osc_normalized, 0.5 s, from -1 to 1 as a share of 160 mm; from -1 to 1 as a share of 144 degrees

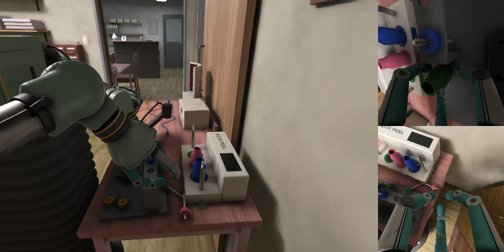R 512 -249 200, 53 22 -82, -5 -96 -29, 23, tips 0 -20 147, 17 10 146, -17 10 146. L 456 20 65, 48 -13 -87, -81 -45 -38, 41, tips 0 27 146, 25 -14 145, -26 -15 146. Base. Camera 528 -599 475, 8 91 -42, 100 -8 2

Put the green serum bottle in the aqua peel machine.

[0.074, 0.071, -0.299, 0.022, 0.030, -0.124, 0.80, 0.000, 0.035, -0.012, -0.036, -0.020, -0.015, 0.035, -0.020, -0.015, 0.177, 0.056, 0.211, 0.001, 0.001, 0.005, 0.64, 0.000, 0.000, 0.000, 0.000, 0.000, 0.000, 0.000, 0.000, 0.000, 0.000, 0.000, 0.000]
